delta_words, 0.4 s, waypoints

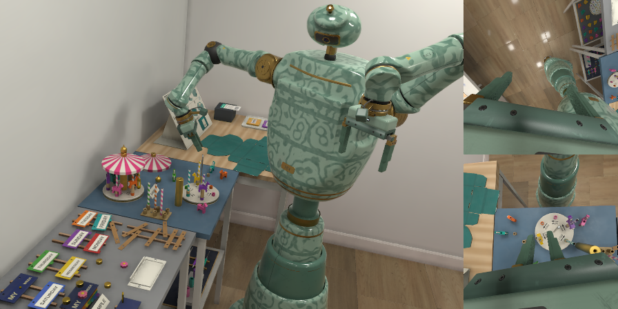R -53 746 1654, 49 87 0, 0 0 -100, 26. L 377 446 1021, 0 100 0, -65 0 76, 110. Base. Camera 948, 4 42 91, 99 -11 0

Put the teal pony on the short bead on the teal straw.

R right 20 down 39 away 55 ccw 25 tipleft 1 L right 0 B500500500
